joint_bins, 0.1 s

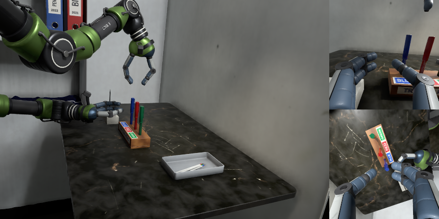R joints -46 48 69 -30 -95 -131, 568 218 979, -7 1 -100, -98 20 7, 30, tips 0 -24 145, 12 23 146, -12 23 146. L joints 33 -17 93 99 -70 -21, 517 304 844, 99 8 10, 8 -100 -2, 30, tips 0 24 145, 12 -23 147, -12 -23 147. Torso joints 570. Base. Camera 347 -709 1161, 33 90 -29, 95 -31 9

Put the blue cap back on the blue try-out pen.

128 128 129 128 128 128 59 128 128 128 128 128 128 128 128 128 144 131 127 125 108 128 60 128 128 128 128 128 128 128 128 128 128 128 128 128
